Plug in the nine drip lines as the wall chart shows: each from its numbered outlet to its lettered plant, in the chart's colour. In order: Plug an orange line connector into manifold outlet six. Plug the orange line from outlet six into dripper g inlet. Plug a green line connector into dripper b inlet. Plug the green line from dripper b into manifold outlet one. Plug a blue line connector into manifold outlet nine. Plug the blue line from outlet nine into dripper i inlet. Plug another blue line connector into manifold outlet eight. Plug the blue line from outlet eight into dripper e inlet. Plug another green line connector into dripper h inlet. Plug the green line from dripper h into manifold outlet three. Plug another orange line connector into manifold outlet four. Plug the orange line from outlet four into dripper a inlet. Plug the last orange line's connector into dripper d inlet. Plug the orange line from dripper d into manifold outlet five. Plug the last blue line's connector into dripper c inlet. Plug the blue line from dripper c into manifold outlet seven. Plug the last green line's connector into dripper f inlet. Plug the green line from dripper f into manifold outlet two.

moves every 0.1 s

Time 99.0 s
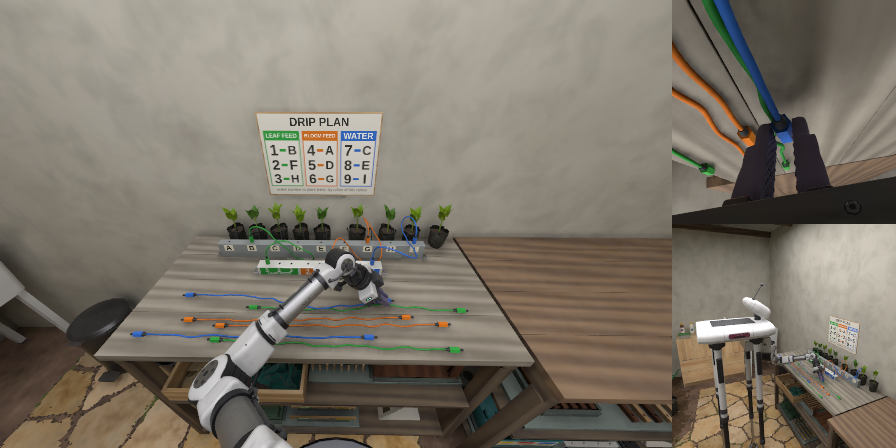C534 R539652358564576506491500600015e443632290 E500534

R497487500
hold
R500498499
hold
hold
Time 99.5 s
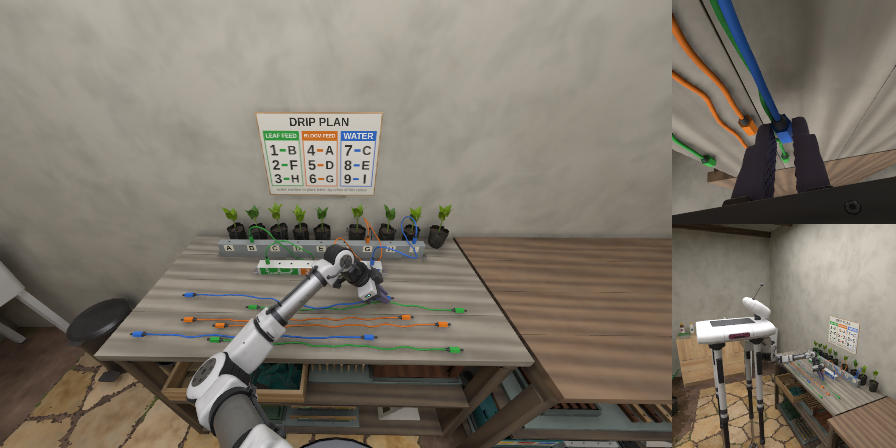C534 R538649358564576506491500600015e443630291 E500534

R500487500
R500473500500501501500
R499459500502502503500e496473516
R498452501504505505500e496465520
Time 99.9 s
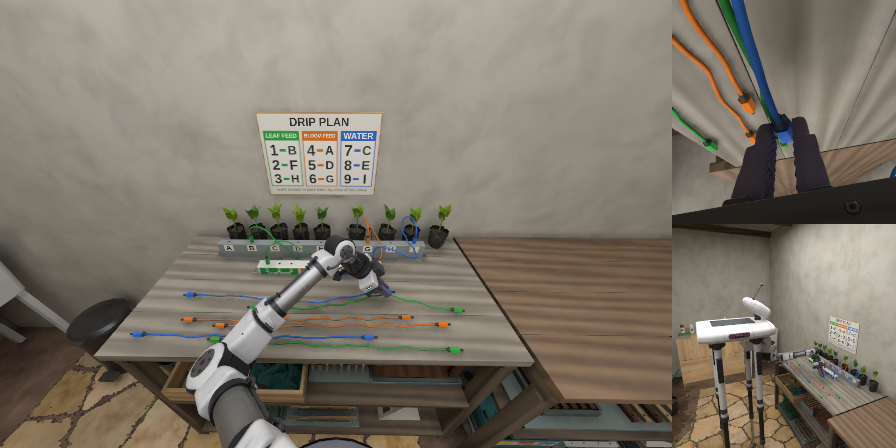C534 R538639358563578506492499600015e442624295 E500534

R497455503510511510500e499458524
R495464505515516516500e500453524
R492471509518519519500
R490474513518520519500
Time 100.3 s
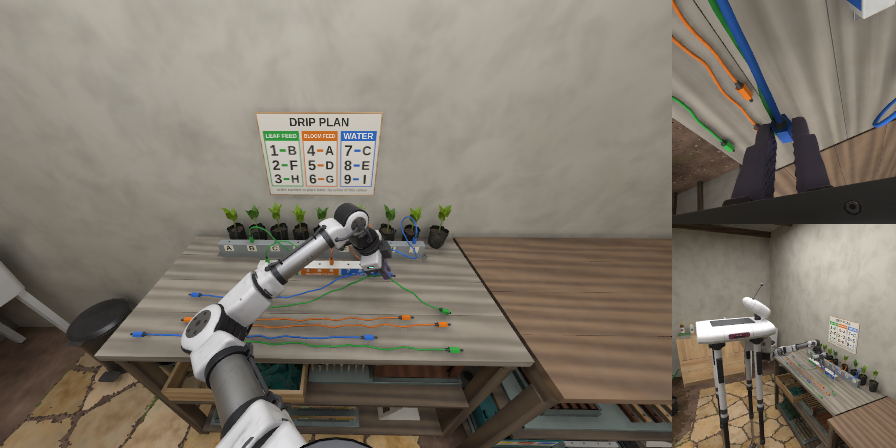C534 R536622360547588510516480597015e442605305 E500534

R488479517518519519500
R487482521518519519500
R486484522518519519500
R486485523518519519500
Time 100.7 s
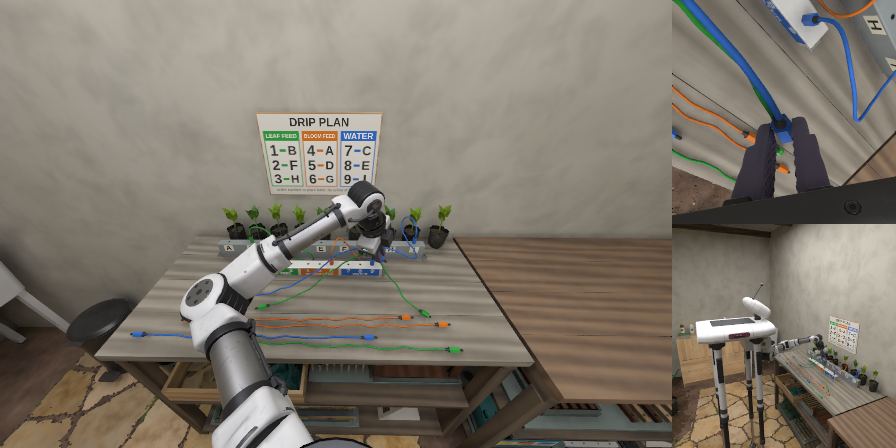C534 R530614368525594524550466579015e444590310 E500534

R486485523518519520500e501469502
R486485523518519520500e500470500
R487486524518519519500e497477497
R488491525518519519500
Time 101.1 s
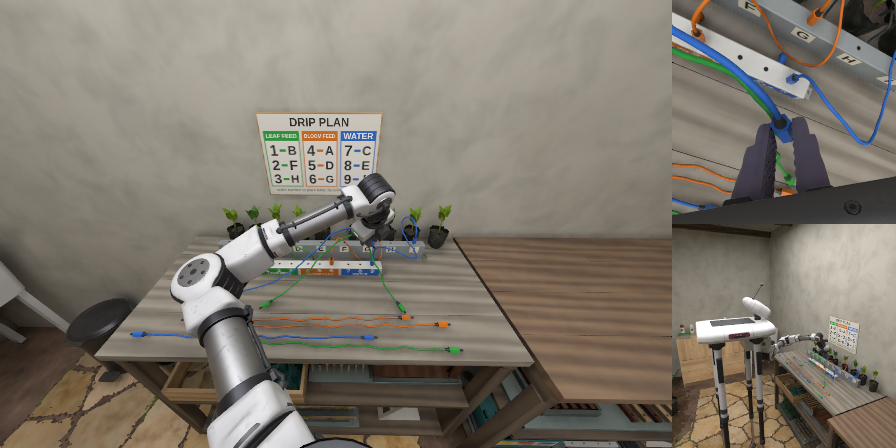C534 R524608378507590544580468551015e444579310 E500534

R490503524518519519500
R493515521518520519500
R495523518518520519500e491502493
R497528515518519518500e491505493
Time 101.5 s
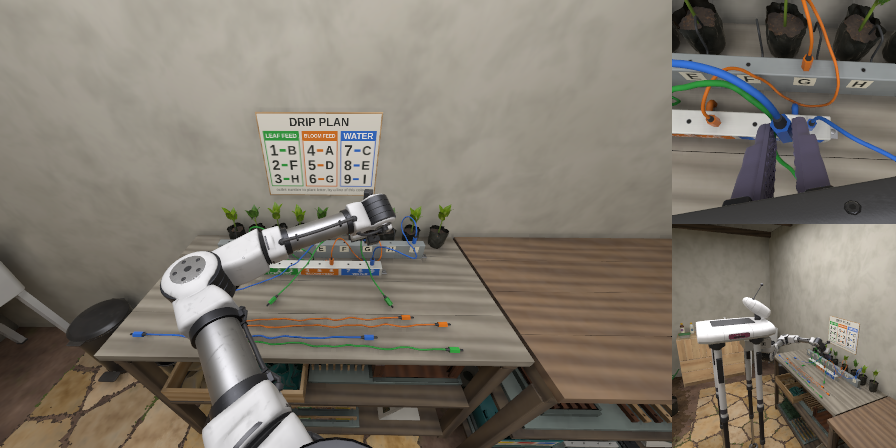C534 R520613388499576565597486518015e442577308 E500534

R500537513515515514500e494513496
R501545512510511510500e497522499
R501547511505506505500
R500543509e503524502
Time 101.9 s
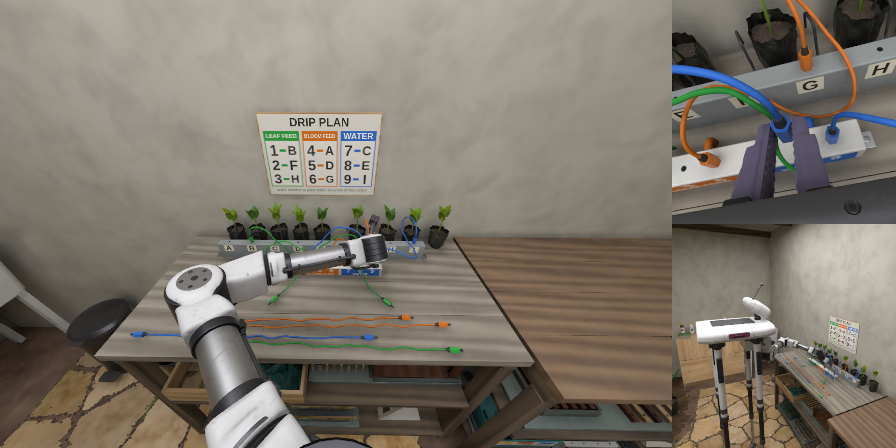C534 R520630393500564577600501500015e441585307 E500534

R500533506e503516502
R500521504
R500510502
hold
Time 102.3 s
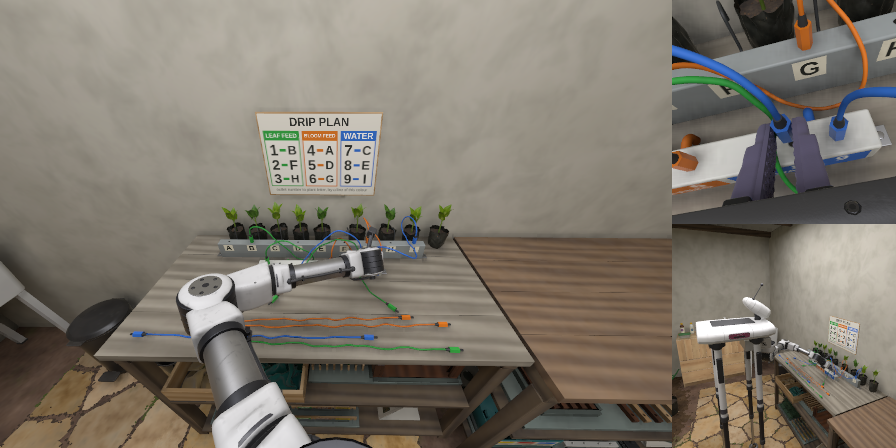C534 R520640395500564577600501500015e442590308 E500534

hold
hold
hold
hold
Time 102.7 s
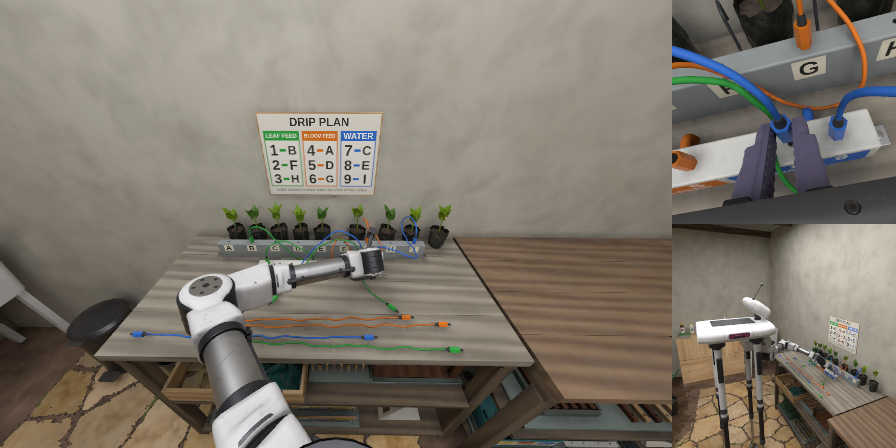C534 R520640395500564577600500500015e442591308 E500534

hold
hold
hold
hold
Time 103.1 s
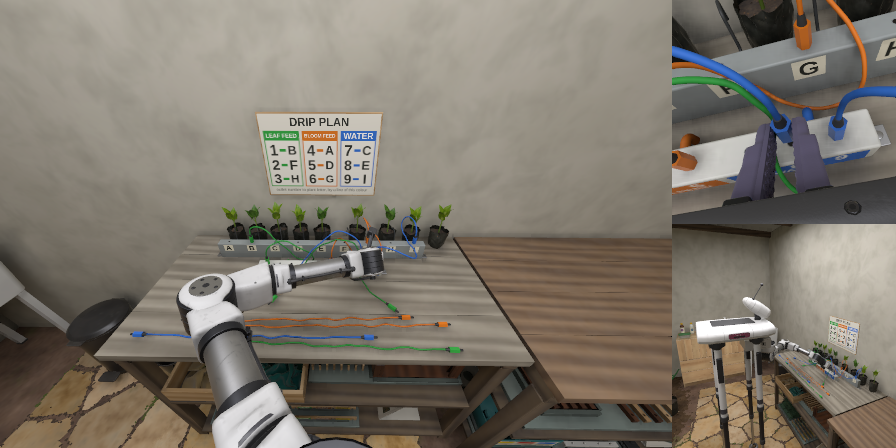C534 R520640395500564577600500500015e442591308 E500534

R500504500501500501500
R501507500
R501508500501500500500
R500507500
